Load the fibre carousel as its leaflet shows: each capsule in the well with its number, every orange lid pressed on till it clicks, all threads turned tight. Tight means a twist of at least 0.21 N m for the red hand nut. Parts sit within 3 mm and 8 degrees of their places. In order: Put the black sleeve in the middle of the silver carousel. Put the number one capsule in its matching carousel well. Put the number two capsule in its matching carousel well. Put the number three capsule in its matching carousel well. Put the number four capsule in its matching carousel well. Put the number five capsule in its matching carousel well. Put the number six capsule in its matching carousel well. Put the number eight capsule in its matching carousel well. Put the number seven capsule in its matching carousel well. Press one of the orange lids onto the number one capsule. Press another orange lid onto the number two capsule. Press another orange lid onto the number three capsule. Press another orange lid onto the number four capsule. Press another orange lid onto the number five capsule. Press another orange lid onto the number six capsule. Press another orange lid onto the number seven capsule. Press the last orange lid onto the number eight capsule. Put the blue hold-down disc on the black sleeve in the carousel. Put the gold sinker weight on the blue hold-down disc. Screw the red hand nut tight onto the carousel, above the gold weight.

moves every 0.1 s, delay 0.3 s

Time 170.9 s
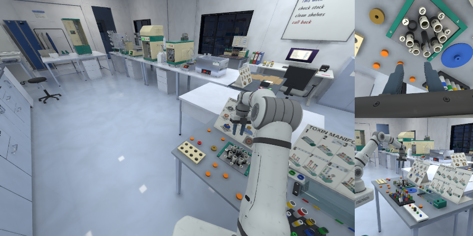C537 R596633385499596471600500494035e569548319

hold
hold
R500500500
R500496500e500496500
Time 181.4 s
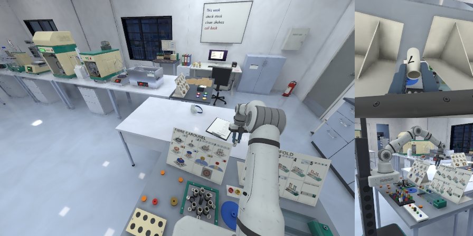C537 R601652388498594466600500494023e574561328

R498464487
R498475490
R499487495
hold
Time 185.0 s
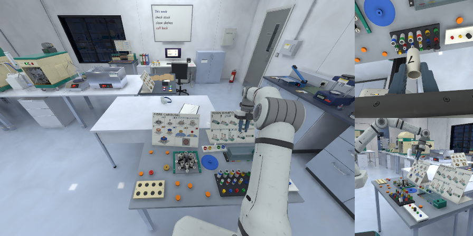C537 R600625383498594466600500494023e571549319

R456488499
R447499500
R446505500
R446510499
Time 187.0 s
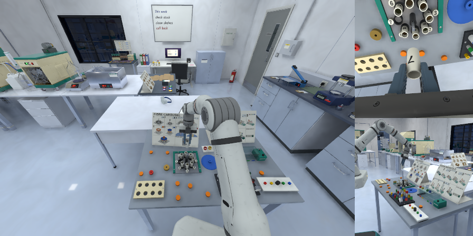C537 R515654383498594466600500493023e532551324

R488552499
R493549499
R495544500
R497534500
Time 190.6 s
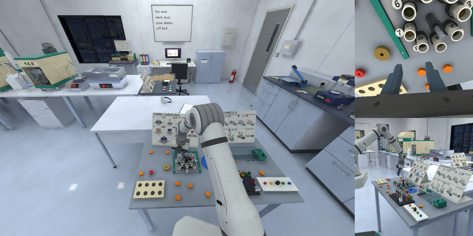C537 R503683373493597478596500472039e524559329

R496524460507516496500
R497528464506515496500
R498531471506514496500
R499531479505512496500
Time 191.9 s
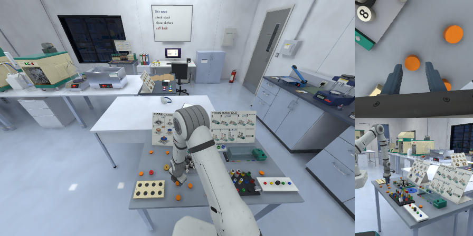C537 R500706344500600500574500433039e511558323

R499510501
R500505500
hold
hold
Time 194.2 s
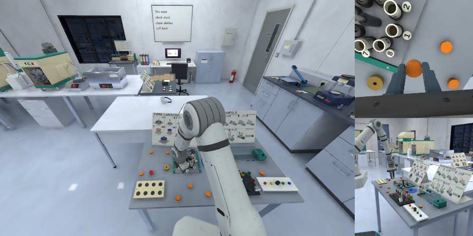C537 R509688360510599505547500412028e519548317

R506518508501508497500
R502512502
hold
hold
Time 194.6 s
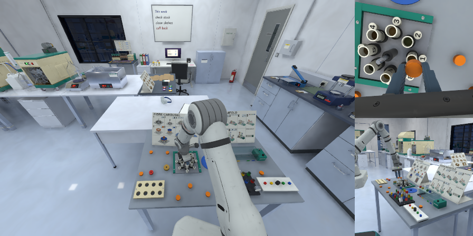C537 R517689372519598505528500404028e522552323

hold
R499505500
R499510500
R499511500
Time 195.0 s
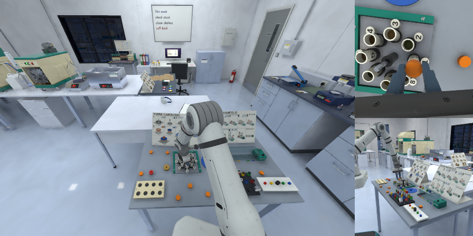C537 R518692373520598505524500403028e521555325

R500507501
R501504501
R502503500500501501500
R502504499498501508500
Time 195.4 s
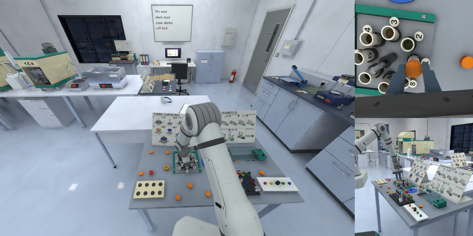C537 R517695373520598505525500403028e520557326

R501505499496500514500
R500506500496500515500
R499510500497500512500
R499511501
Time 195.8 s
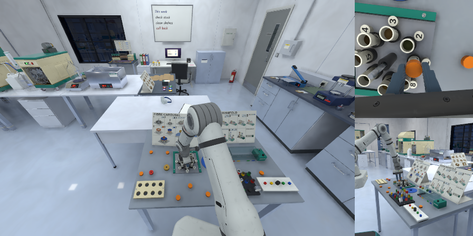C537 R518696373514599503524500403028e522558328

R500511499
R500512499
hold
hold
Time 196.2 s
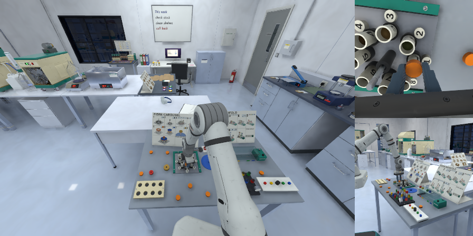C537 R518698374500600500524500403028e527559330

R500504499
R500500499499500500510
R500499500
R500499499500500500500
hold
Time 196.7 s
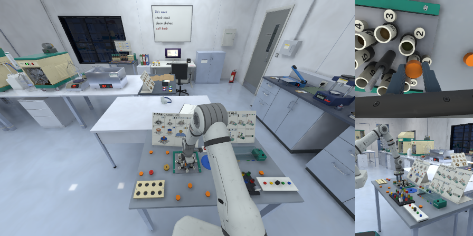C537 R518699373500600501524500403028e528559330

R500499500
hold
hold
hold
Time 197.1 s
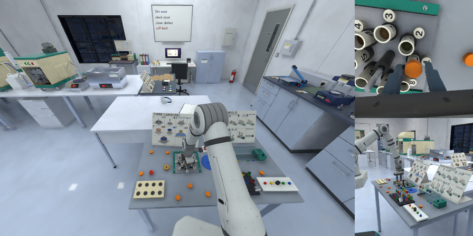C537 R518699373500600500524500403038e528559330

R500486498500499500500
R497473499500497500500
R482468507500492500500
R466475517500487500500
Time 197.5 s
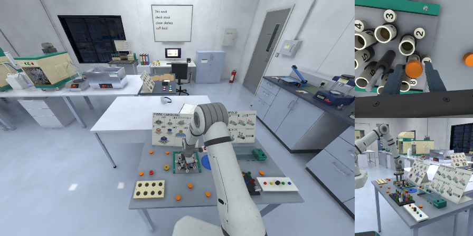C537 R518699373500600500524500403038e528559330

R455486527500484500500
R454496532500483500500
R457508535500483500500
R461517537500484501500
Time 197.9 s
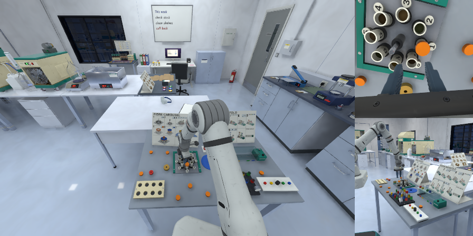C537 R509687377500600500537500407038e525554325

R465526537500488501500
R469530537500493500500
R474531534500496500500
R478530530
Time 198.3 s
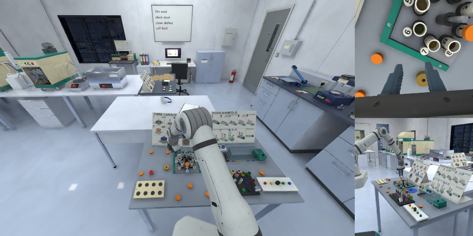C537 R493690389500600500555500417038e516564330

R485524523
R490518516
R495509509
hold
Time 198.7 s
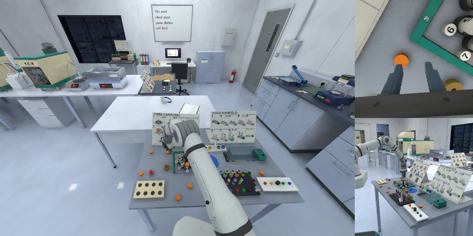C537 R481703404501600499561499421038e510584338

hold
hold
R498502501
R497505502
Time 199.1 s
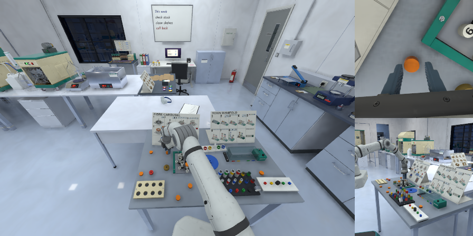C537 R479706408500600500561500421038e508592340

R498508502
R499508501
R500509500
R500508499
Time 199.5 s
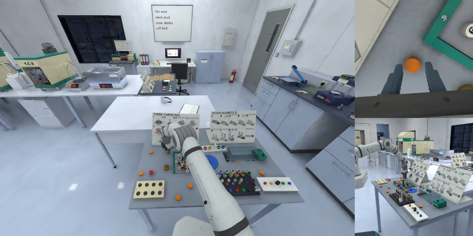C537 R478708408500600500561500421038e508593340

R500505500
hold
hold
R500500499500500500478
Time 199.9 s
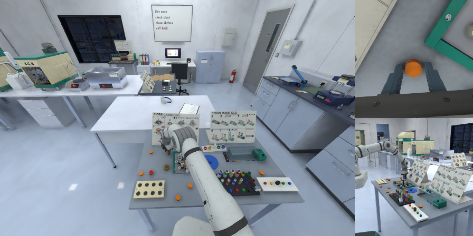C537 R478711408500600500561500421038e508596341

hold
hold
hold
hold
hold
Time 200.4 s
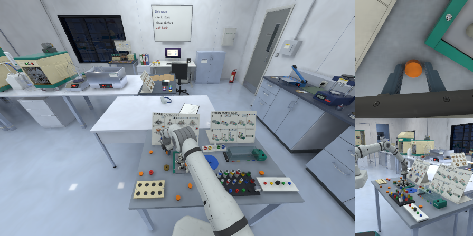C537 R478711408500600500561500421033e508597341

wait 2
R503487499
R507473496501499499500
R516461490502498498500
R525460483502497497500
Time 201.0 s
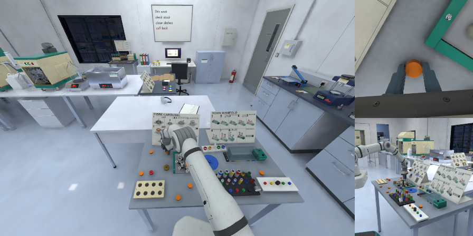C537 R478711408500600500561500421028e508597341

R531460479502497497500
R534463477502497497500
R536465476502497496500
R537466475502497496500
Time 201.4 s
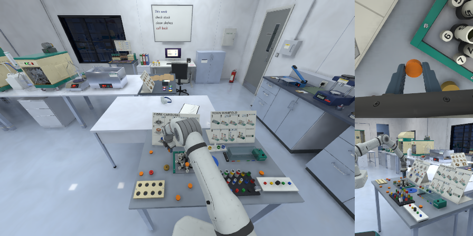C537 R486696404503600503563501423028e511581337

R537468474502497497500
R538470474502497497500
R540475473502497497500
R542483472502498497500
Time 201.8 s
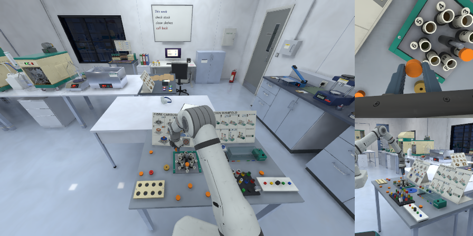C537 R501682394507600507567501425028e518562329

R540501472502498497500
R535519476502497496500
R524534484502497497500
R513539491502497497500
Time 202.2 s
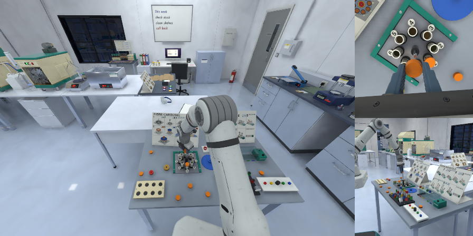C537 R515674384509599510569501428028e526547319

R506534496502498498500
R502524499
R501512499
hold
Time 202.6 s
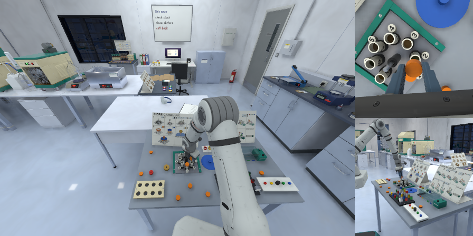C537 R526687376514598514572500431028e529549322

R500500500
hold
R500501500
R500505500
R501510500
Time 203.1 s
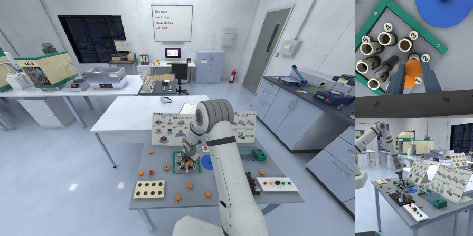C537 R526692376514598515573500431028e528553325

R501510500
R500506500501500500500
R501503501
R501503501499500500500
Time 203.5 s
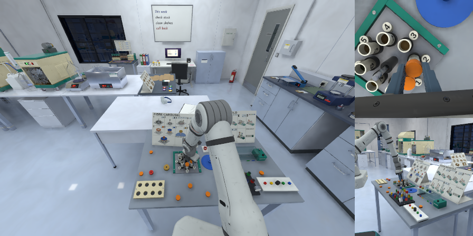C537 R526694376514598515573500431028e528554326

R502504501495500504500
R501504500491500508500
R500505499490500510500
R499507500491500509500
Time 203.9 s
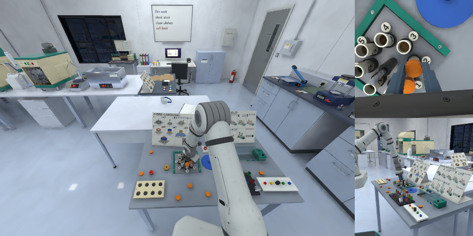C537 R527696377514598514573500431028e528556328

R498509500494500506500
R499510500
R500512500
hold
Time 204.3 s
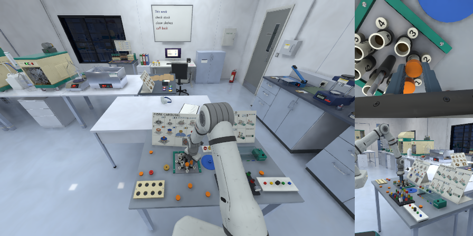C537 R527698377501600501573500431028e533559331

hold
hold
R500504499
R500500499499500500510
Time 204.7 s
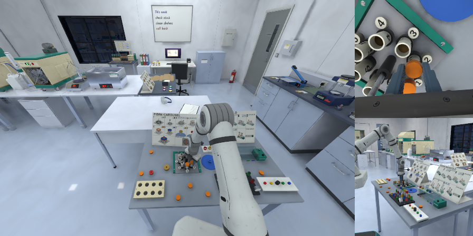C537 R527699378500600500573500431029e534560332

R500499499499500500509
hold
hold
hold
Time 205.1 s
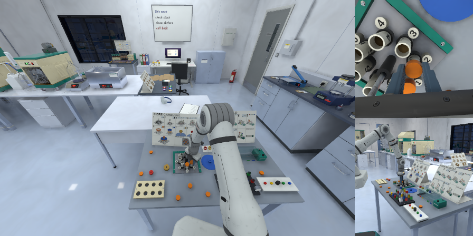C537 R527699377500600500573500431030e534560331

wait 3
R499486499500498500500
R499472497500496500500
R497465483501491500500
R496471466500486500500
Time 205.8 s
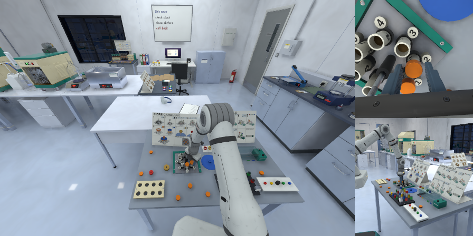C537 R527699377500600500573500431037e534560332

R493487453500483500500
R493504448500483500500
R493519448500483500500
R493526451499483500500
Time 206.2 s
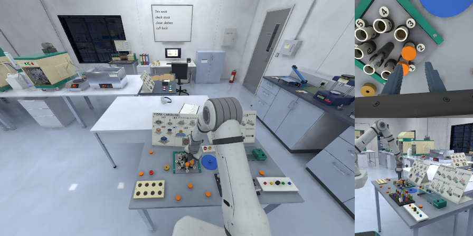C537 R526687370500600500580500440037e534549323

R494532459499484500500
R496534470499486500500
R498531483500489500500
R499524492500493500500
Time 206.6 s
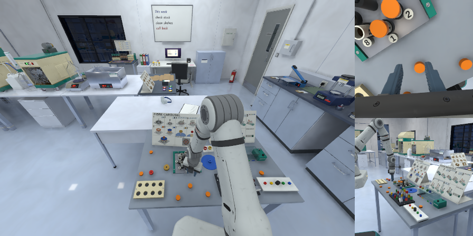C537 R523693349500600501592500462037e530547320

R500513497500496500500
R500505500
hold
hold
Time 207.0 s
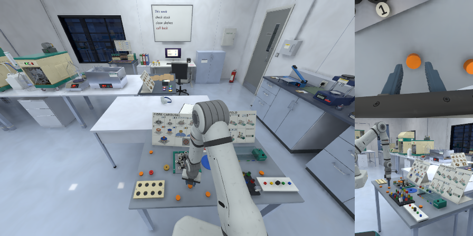C537 R522705341500600500597500477037e526555326

R500507500
R500513501
R500515501
R500510501
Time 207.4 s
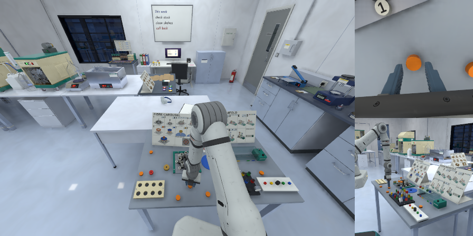C537 R521707341500600500598500479037e525556327

R500505500
R500502500
hold
R500500500500500500478
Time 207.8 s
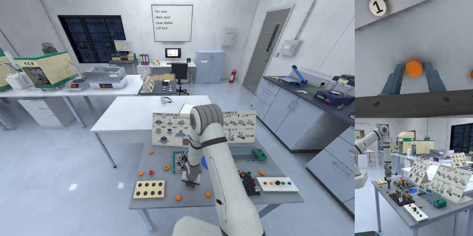C537 R521712341500600500598500479037e525561330

hold
hold
hold
hold
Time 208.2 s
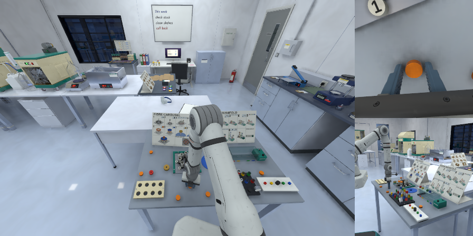C537 R521712341500600500598500479037e524562331

hold
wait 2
R501488501501499500500
R501475504502498500500
R503465514503496500500
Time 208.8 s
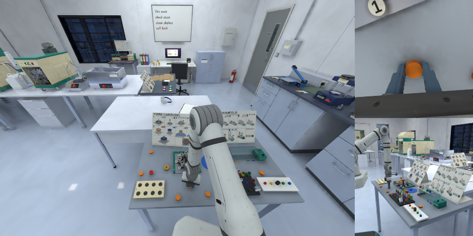C537 R521712341500600500598500479028e524562331

R505464524504495499500
R507468535505494499500
R508473540505494499500
R509478544505494499500
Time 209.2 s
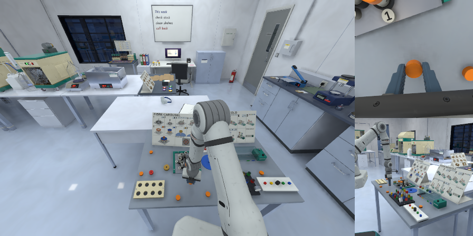C537 R522702345500600503598500482028e527554326

R509482547506494499500
R509486548506493499500
R509490548506493500500
R509496544505494500500
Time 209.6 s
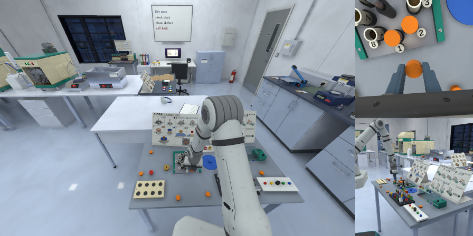C537 R525691361501599510600500491028e532548321

R508503538505495500500
R505510526504496500500
R502513513
R501509505501499500500
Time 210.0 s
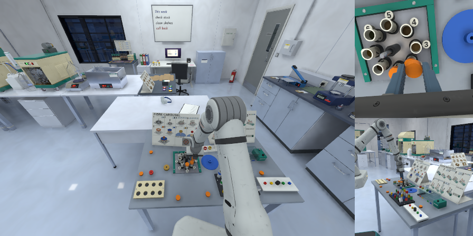C537 R529688380500598518600500500028e535550323

R500503501501499500500
hold
hold
R500505500
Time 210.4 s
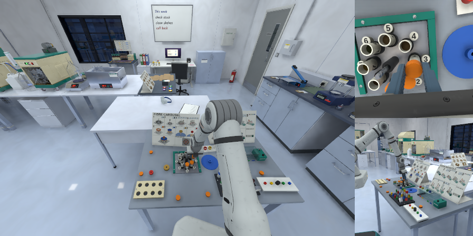C537 R530692386499598520600500503028e536554328

R501510500
R501511500
R500507500
R500503501
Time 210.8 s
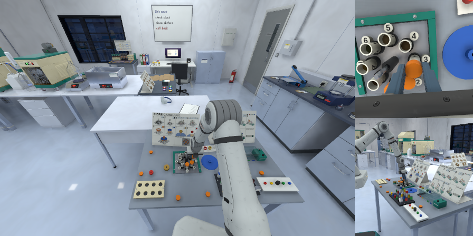C537 R530693385499598521600500503028e536555328

R500503501499500500500
R500504501492500500500
R500505500486500499500
R500506500485500499500
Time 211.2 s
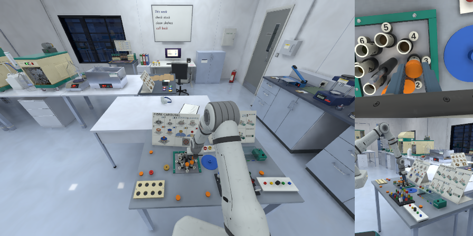C537 R530696386499598521600500503028e536557330

R500508499488500500500
R500510499
R500512499498500500500
R500512499
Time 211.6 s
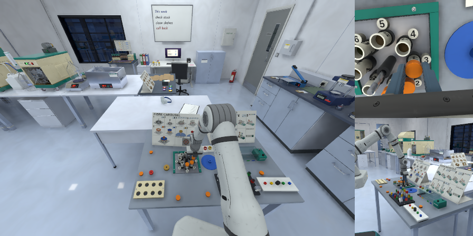C537 R530698386500600504600500503028e536561333

hold
R500510499
hold
R500509499
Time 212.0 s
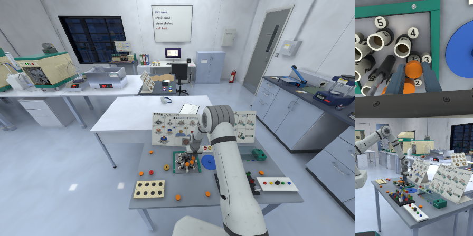C537 R530699386500600501600500504029e536564335

R500504499
R500500499499500500510
R500499499499500500509
hold
hold
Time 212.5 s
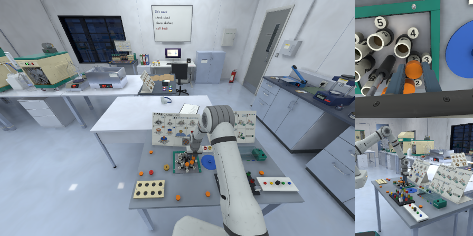C537 R530699386500600501600500504028e536564335

hold
hold
R500485500
R500470500500499500500
R499455499501495500503
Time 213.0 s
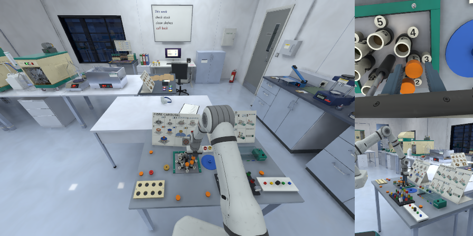C537 R530699386500600500600500504037e536564334

R499448497500492500500
R497444494500491500500
R494446489500491500500
R489456477500491500500
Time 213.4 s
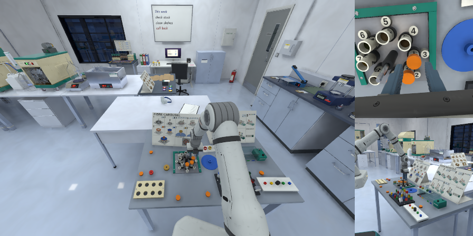C537 R530689386500600500600500506037e537557330

R484470466499490500500
R480495458499491500500
R479516457499491500500
R479529457500491500500
